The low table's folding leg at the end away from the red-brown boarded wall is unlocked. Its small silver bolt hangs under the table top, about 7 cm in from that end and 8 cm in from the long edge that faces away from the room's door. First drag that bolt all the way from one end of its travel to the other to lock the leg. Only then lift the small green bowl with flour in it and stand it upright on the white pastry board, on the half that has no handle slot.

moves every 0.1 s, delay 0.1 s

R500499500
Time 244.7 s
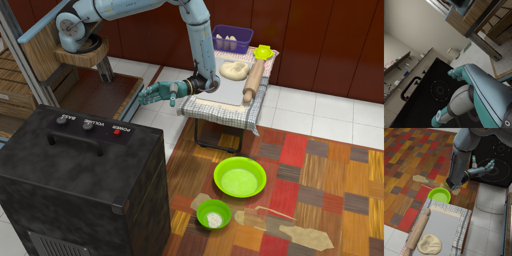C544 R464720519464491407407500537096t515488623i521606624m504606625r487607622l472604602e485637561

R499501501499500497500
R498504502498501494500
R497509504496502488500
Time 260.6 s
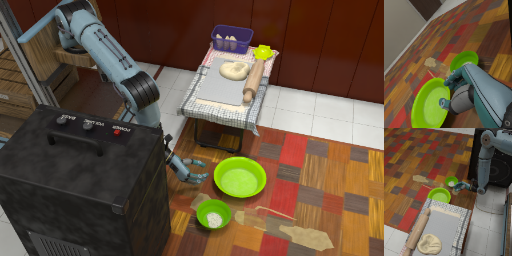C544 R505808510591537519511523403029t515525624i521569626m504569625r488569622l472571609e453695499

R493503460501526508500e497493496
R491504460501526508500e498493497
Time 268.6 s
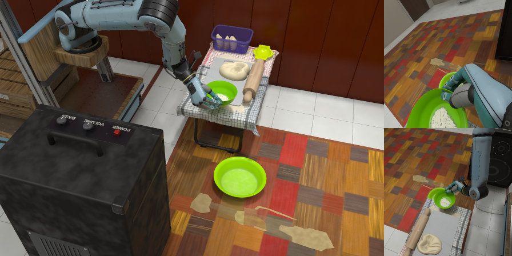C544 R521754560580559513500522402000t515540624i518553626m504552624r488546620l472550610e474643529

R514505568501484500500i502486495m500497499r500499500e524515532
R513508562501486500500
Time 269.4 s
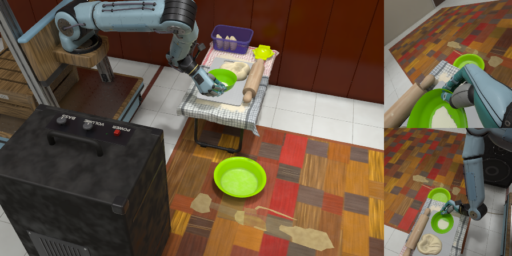C544 R527764589575559530521522405000t515539624i519552626m504552624r488547621l472550610e486656543

hold
hold
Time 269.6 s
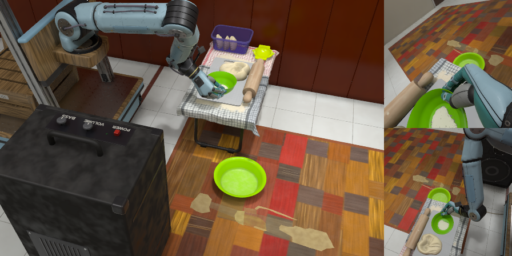C544 R527767588575559530521522405000t515539624i519552626m504552624r488547621l472550610e486658543

hold
hold
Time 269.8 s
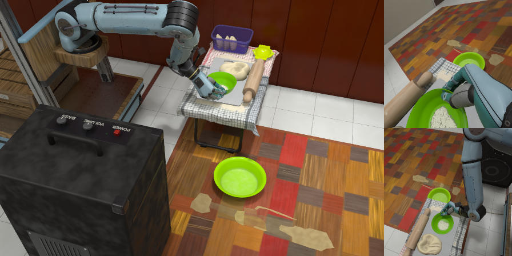C544 R527767588575559530521522405000t515540624i519552626m504552624r488546621l472550610e486658543

hold
hold
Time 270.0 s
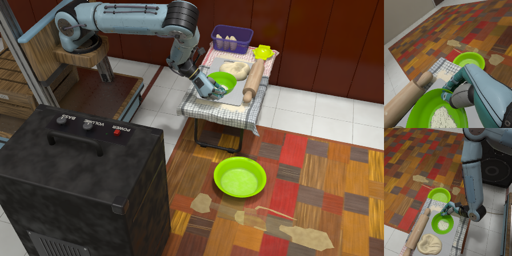C544 R527767588575559530521522405000t515540624i519552626m504552624r488546621l472550610e486658543

Rt502515495i501490496m501497499
Rt501505499i500497499m500499500r500499500
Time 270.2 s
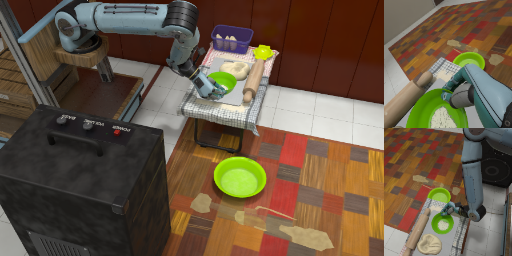C544 R527767588575559530521522405000t515540624i519552626m504552624r488546621l472550610e486658543

Rt500499500i499500500m500501500r500501500
Ri499501500l500501500
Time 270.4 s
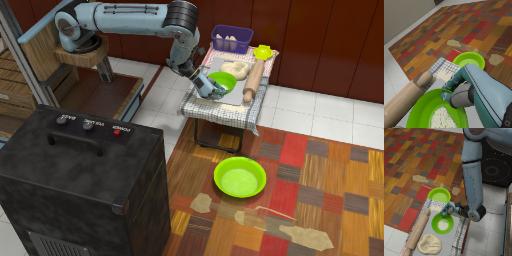C544 R527767588575559530521522405000t515538625i520553626m504552625r487547621l472550610e486658543

Rm500501500r500502500l500502500
Rt500500499i500501500m500501500
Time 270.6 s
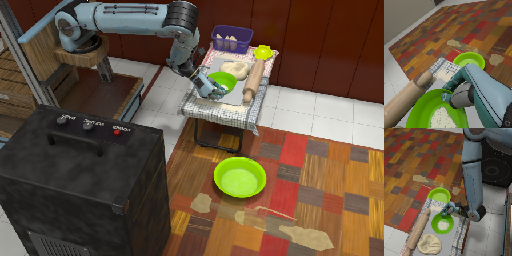C544 R527767588575559530521522405001t515537625i519554626m504553624r488547621l473550610e486658543

Rt500498500i499503500m500503500r500503500l500504500
Rt500493499i499510499m500507500r500508500l500507500
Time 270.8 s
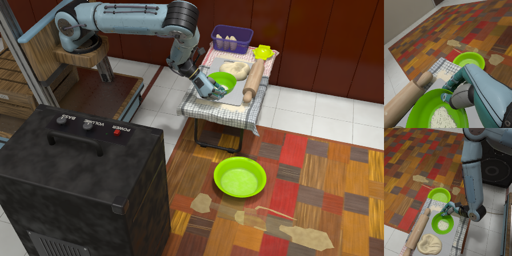C544 R527767588575559530521522405002t515537624i519554626m504554624r487548621l472551610e486658543

Rt500490500i501514500m500511500r500515500l499513500
Rt500488500i502512499m500513501r500519501l500516500
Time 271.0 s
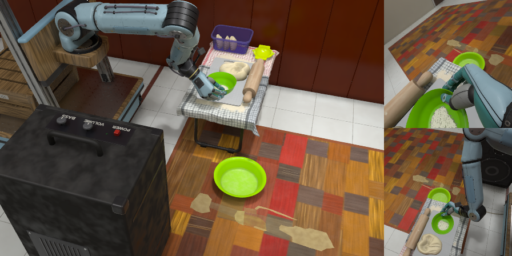C544 R527767588575559530521522405010t515534624i519559626m504558624r488553621l473556609e486658543

Rt500491501i502509500m500510501r500513500l500513500
Ri501504500r500509500l501509500
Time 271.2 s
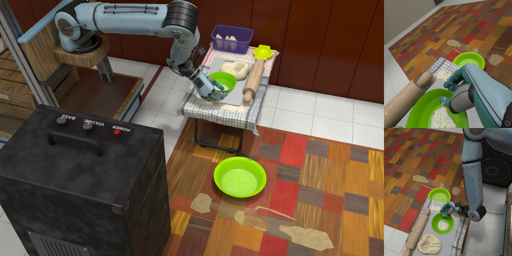C544 R527767588575559530521522405026t515526624i520568625m504566625r487565622l472566610e486658543

hold
hold
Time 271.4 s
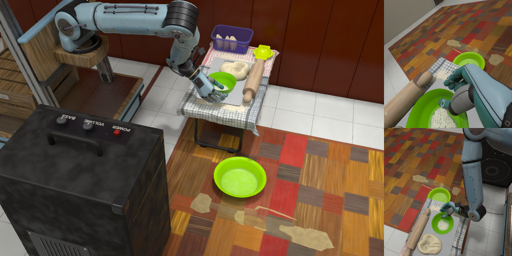C544 R527767588575559530521522405032t515523625i521570626m504570625r487570621l473571610e486658543

hold
hold
R499497500
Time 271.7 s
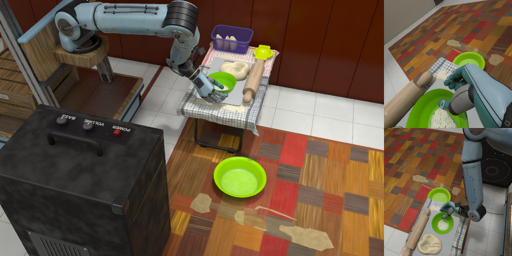C544 R527767588575559530521522405033t515523625i521571626m504570625r487571621l473572610e486658543

R499488500
R497477499
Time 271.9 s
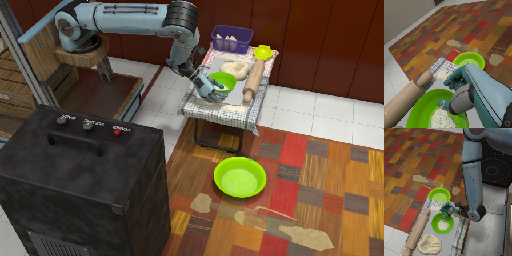C544 R526766588575559530521522405033t515523625i521571626m504570625r487571621l473572610e486657543

R493465497
R486457494
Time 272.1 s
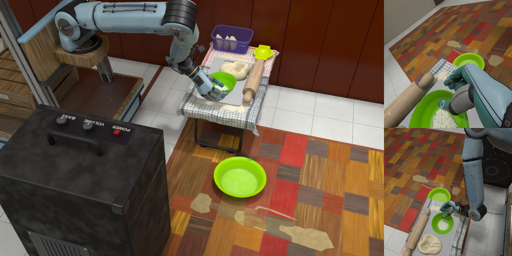C544 R526762588575559530521522405033t515523625i521571626m504570625r487571621l473572610e485653542

R477453491e479456486
R470453488
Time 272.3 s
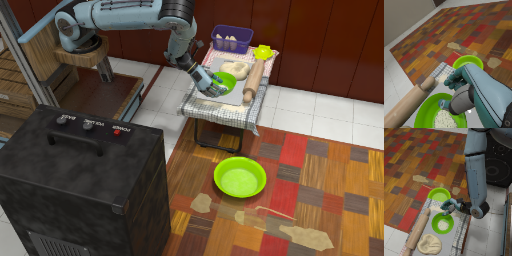C544 R523755587575559530521522405033t515523625i521571626m504570625r487571621l473572610e482646541

R468457487
R470462488
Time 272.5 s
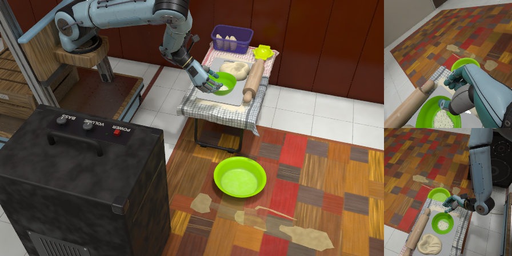C544 R518748585575559530521522405033t515523625i521571626m504570625r487571621l473572610e478639538

R475470491
R481477493
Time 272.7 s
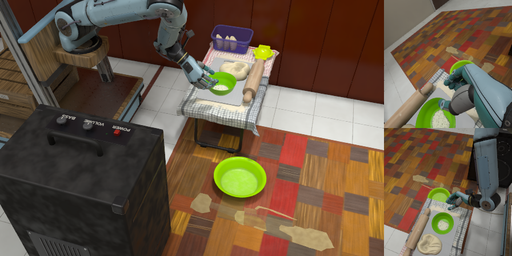C544 R514742583575559530521522405033t515523625i521571626m504570625r487571621l473572610e474634537

R488486496
R494492498
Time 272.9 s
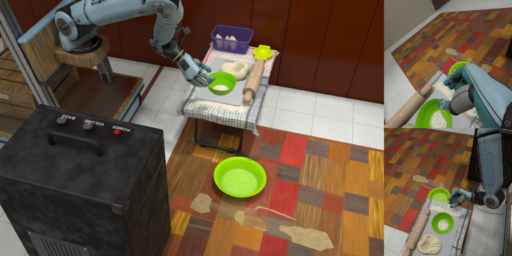C544 R511740582575559530521522405033t515523625i521571626m504570625r487571621l473572610e472631537

hold
hold
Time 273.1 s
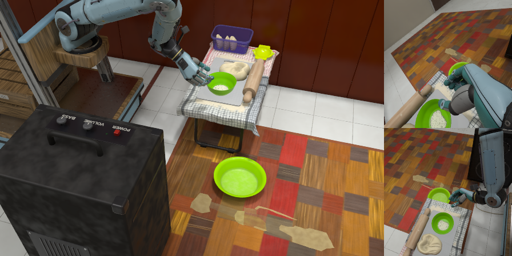C544 R511739582575559530521522405033t515523625i521571626m504570625r487571621l473572610e472630536

hold
hold
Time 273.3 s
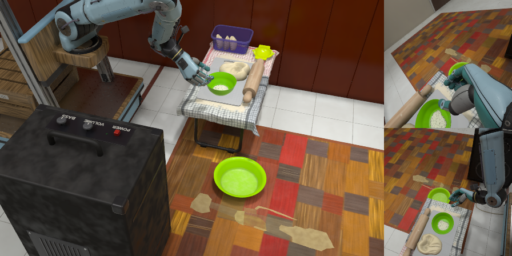C544 R511739582575559530521522405033t515523625i521571626m504570625r487571621l473572610e472630536

hold
hold
